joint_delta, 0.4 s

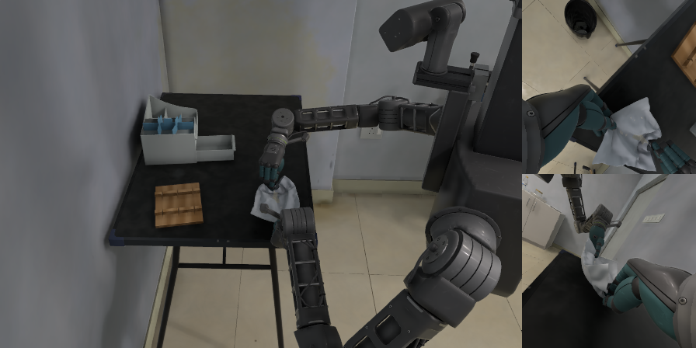R joints 51 49 -59 78 129 -70 -82, 533 -182 802, -7 44 -90, -2 90 44, 0, tips 15 43 123, 16 57 127, 6 45 63, -10 43 56. L joints 28 31 -49 122 45 -72 161, 452 -36 826, 27 -93 -25, -13 -30 95, 0, tips 18 -46 125, 22 -58 128, 5 -38 121, -13 -47 122. Torso joints 234. Base. Camera 175 897 1737, 27 -74 -61, -94 -35 2

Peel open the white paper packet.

R503500499497496497500501t506538475i511451467m500499500r500500500 L499503501503500499501500t504455470i495536482m501505497r500500500 B500500500
